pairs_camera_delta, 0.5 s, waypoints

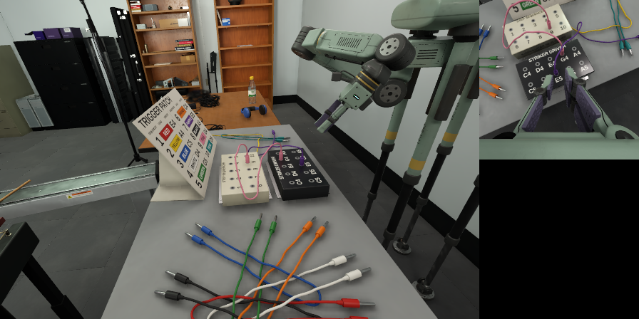R 259 -104 691, -52 65 55, 33 -44 84, 20. Base. Camera 447, -6 -87 -49

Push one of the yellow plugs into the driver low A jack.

position x=-66 y=-54 z=+45 rotation rx=-10.4 ry=+30.7 rz=+6.8 grip=-7
